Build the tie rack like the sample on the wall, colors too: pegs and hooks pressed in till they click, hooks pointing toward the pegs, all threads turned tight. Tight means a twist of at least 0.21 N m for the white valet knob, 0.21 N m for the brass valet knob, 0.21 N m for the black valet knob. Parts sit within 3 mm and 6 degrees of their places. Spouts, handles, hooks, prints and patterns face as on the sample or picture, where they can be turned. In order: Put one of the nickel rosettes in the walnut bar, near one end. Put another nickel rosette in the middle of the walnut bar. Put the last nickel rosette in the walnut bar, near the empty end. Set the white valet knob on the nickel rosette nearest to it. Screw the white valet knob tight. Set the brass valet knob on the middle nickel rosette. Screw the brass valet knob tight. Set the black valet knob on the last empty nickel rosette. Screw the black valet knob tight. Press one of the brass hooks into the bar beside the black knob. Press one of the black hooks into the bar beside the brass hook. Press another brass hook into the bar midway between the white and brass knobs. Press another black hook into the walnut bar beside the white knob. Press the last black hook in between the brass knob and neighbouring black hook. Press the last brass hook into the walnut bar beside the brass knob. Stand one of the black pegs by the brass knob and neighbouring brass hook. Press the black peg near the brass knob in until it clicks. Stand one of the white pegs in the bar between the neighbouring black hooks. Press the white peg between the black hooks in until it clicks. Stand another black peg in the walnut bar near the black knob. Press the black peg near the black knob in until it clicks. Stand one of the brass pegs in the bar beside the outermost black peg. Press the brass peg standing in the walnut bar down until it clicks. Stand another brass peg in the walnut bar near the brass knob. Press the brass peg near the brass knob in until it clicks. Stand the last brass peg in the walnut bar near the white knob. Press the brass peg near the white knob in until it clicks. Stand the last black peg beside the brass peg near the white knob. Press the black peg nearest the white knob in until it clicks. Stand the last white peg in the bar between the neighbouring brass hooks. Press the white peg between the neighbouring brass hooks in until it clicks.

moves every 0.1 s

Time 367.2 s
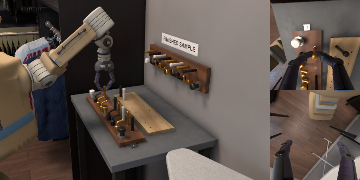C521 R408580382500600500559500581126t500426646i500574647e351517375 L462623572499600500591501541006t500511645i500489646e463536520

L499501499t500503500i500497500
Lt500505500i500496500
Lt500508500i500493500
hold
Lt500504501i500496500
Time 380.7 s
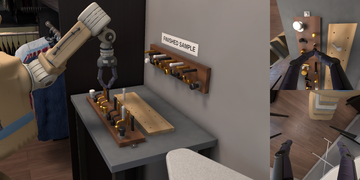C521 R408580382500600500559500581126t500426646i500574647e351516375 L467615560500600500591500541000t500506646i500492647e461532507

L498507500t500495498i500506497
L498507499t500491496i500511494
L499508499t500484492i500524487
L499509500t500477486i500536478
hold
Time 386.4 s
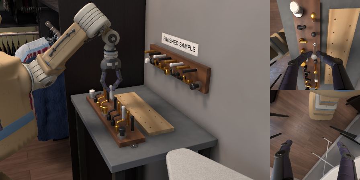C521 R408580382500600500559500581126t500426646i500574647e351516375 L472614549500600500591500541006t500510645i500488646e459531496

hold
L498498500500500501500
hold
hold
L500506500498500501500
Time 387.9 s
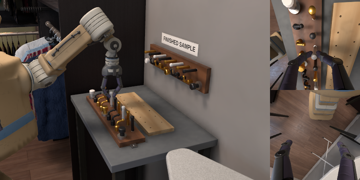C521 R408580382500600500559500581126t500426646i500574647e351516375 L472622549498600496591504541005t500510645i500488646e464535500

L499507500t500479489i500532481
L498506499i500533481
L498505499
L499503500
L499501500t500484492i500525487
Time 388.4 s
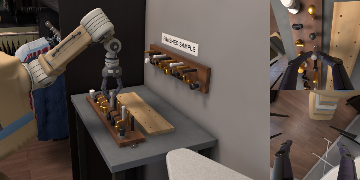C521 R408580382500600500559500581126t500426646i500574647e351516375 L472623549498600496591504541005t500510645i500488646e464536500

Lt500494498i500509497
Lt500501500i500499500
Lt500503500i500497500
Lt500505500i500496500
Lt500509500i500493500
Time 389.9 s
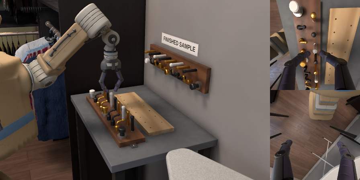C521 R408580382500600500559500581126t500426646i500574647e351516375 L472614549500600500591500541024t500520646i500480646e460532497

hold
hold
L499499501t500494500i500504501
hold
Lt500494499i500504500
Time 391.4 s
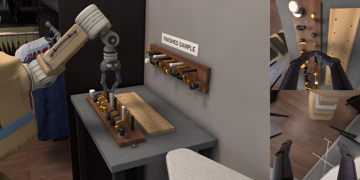C521 R407580382500600500559500581126t500426646i500574647e351516375 L472616549500600500591500541000t500506646i500492646e461532497

L499510499
L499511500
Li500510496
hold
L499505500
L499503500
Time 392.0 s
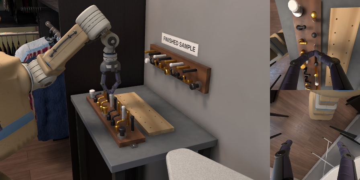C521 R408580382500600500559500581126t500426646i500574647e351516375 L472617549500600500591500541000t500505646i500492647e461533496

L499502500
hold
hold
L499495500t500498498i500507497
L499485500t500512501i500492500
L498470500t500528500i500475500
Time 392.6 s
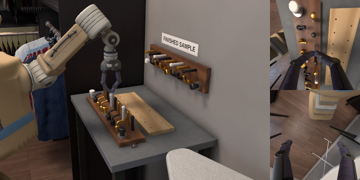C521 R408580382500600500559500581126t500426646i500574647e351516375 L472614549500600500591500541000t500507646i500492646e460532496

L498459499t500531500i500470500
L498455499
L498456500e469477505
L498470501e473481506
L498484501t500501500e484489504
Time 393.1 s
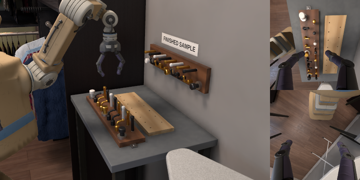C521 R408580382500600500559500581126t500426646i500574647e351516375 L472594549500600500591500541058t500538646i500463647e446521498

L499493500e494496501
hold
L499499499
hold
hold
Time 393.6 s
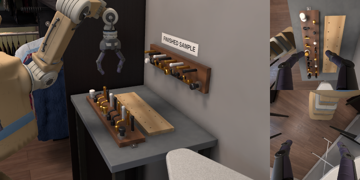C521 R408580382500600500559500581126t500426646i500574647e351516375 L472593549500600500591500541059t500538646i500462646e445520498

hold
hold
hold
hold
hold
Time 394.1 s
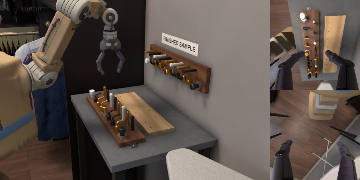C521 R408580382500600500559500581126t500426646i500574647e351516375 L472593549500600500591500541059t500538646i500462646e445520498

done
